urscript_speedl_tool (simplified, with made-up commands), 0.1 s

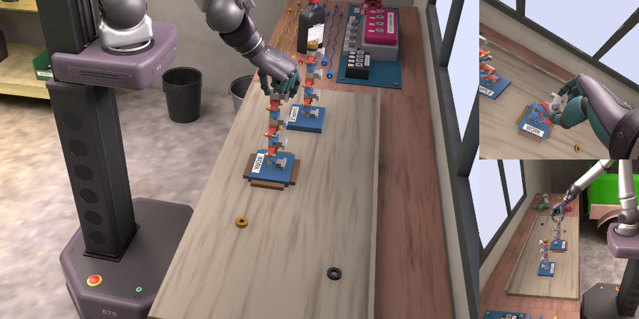R 92 604 1088, 5 98 21, 98 0 -22, 25, tips 15 19 124, 15 74 125, 7 45 63, -10 42 56, -22 42 51. Base. Camera 864, 0 59 81, 100 0 0

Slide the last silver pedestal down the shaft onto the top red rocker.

speedl(in_tool([0.002, -0.001, 0.010, 0.00, 0.00, 0.00]), a=5)
rq_move(228)
set_thumb([0.000, 0.000, 0.000])
set_index([0.000, 0.000, 0.000])
set_middle([0.000, 0.000, 0.000])
set_ring([0.000, 0.000, 0.000])
set_little([0.000, 0.000, 0.000])
set_base([0.000, 0.000, 0.00])
